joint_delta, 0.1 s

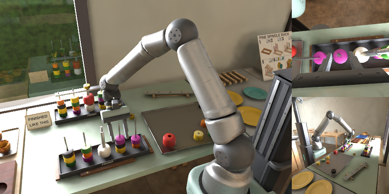R joints 77 36 24 104 4 68 34, 308 -328 81, 0 50 -86, 100 0 0, 47. Torso joints 470. Base. Camera 467 358 718, -31 -79 -53, -93 36 1

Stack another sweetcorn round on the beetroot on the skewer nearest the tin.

R502492498476502532498500
